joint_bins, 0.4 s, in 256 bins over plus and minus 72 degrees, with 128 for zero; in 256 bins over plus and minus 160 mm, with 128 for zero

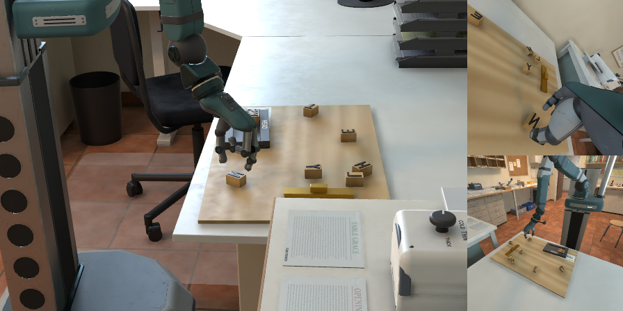R joints 43 53 121 -29 -10, 418 -317 61, -8 -7 -99, 82 -57 -3, 27, tips 15 18 125, 15 76 126, 6 43 74. Torso joints 692. Base. Camera 452 -1701 732, -2 90 -43, 100 1 -4

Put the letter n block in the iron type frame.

129 134 125 126 132 73 128 128 128 128 128 128 128 128 128 128 128 128 128
